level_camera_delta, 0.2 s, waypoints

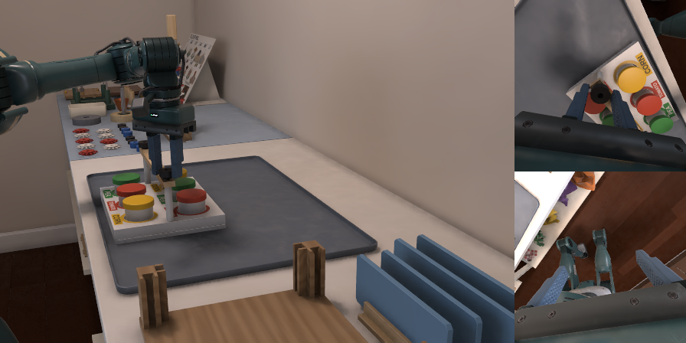R -419 152 698, -1 100 0, -27 0 -96, 110. L -174 313 1077, 0 100 0, -86 0 51, 36. Base. Camera 448, -1 29 96, 100 2 0

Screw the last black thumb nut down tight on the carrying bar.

R500500500 L500501500500442500500 B500500500
